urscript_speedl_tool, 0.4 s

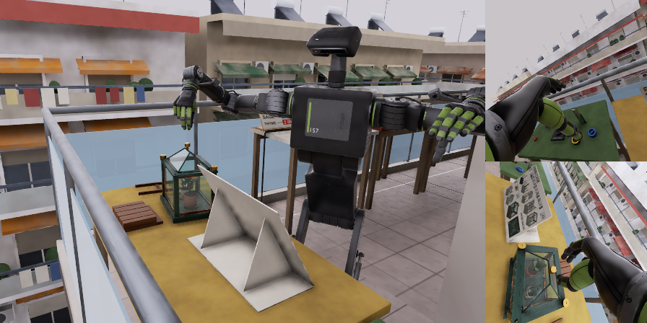R -203 261 1323, -2 100 -6, -13 -6 -99, 34, tips 15 23 124, 24 71 125, 6 71 125, -10 40 64, -21 39 59. L 419 167 706, -52 78 -34, 49 60 63, 96, tips 15 12 123, 21 -106 124, 4 -106 125, -13 -107 122, -28 -104 102. Base. Camera 609, 1 29 96, 100 -3 0

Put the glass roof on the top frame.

speedl(in_tool([0.037, -0.098, -0.170, 0.00, 0.00, 0.00]), a=5) # right
rq_move(165) # right
set_thumb([0.000, 0.000, 0.000]) # right
set_index([0.000, 0.000, 0.000]) # right
set_middle([0.000, 0.000, 0.000]) # right
set_ring([0.000, 0.000, 0.003]) # right
set_little([0.000, 0.000, 0.000]) # right
speedl(in_tool([0.000, 0.001, -0.001, 0.00, 0.00, 0.00]), a=5) # left
rq_move(0) # left
set_thumb([0.000, 0.000, 0.000]) # left
set_index([0.000, 0.000, 0.000]) # left
set_middle([0.000, 0.000, 0.000]) # left
set_ring([0.000, 0.000, 0.000]) # left
set_little([0.000, 0.000, 0.000]) # left
set_base([0.000, 0.000, 0.000])
